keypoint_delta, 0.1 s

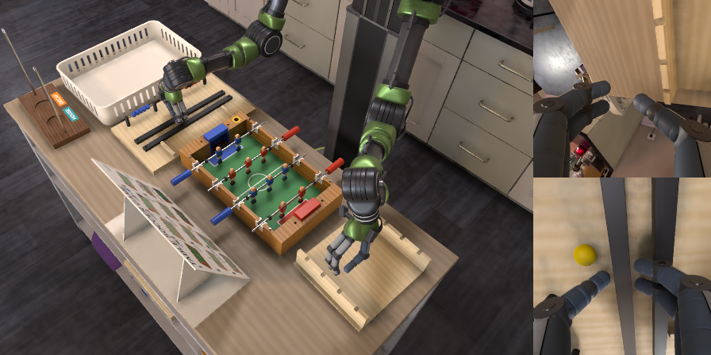R -313 1155 1194, 2 100 -2, 68 -3 -74, 25, tips 0 -22 146, 12 21 147, -12 21 146. L 193 1007 521, -36 81 -47, 84 50 22, 25, tips 0 21 145, 12 -21 147, -12 -21 146. Base. Camera 2056, 1 78 62, 100 -1 0

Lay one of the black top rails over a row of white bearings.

R500506500497499503503499496t500499500i500500501m500500500 L500500500504502501497498499t500500500i500499500m500499501 B500500500
